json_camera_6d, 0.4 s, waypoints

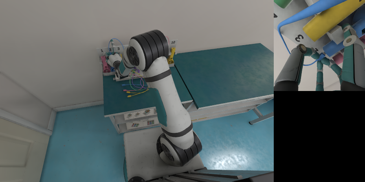R -204 -291 873, -44 -69 57, -90 35 -28, 9, tips 0 -12 132, 93 -30 143, 7 10 132, -6 11 132, -89 -29 145. Base. Head -10 56. Camera 756, 0 -56 -83
{"arm": {"position": [-0.204, -0.291, 0.873], "rotation": [0.006, 0.632, 0.775, -0.896, 0.347, -0.277], "gripper": 0.009, "thumb": [0.000, -0.012, 0.132], "index": [0.093, -0.030, 0.143], "middle": [0.007, 0.010, 0.132], "ring": [-0.006, 0.011, 0.132], "little": [-0.089, -0.029, 0.145]}, "base": [0.000, 0.000, 0.000], "head": [-0.172, 0.973]}

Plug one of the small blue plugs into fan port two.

{"arm": {"position": [-0.203, -0.290, 0.877], "rotation": [-0.005, 0.637, 0.771, -0.940, 0.261, -0.222], "gripper": 0.000, "thumb": [0.000, -0.002, 0.124], "index": [0.089, -0.029, 0.145], "middle": [0.000, 0.003, 0.124], "ring": [-0.001, 0.001, 0.124], "little": [-0.089, -0.029, 0.145]}, "base": [0.000, 0.000, 0.000], "head": [-0.172, 0.973]}
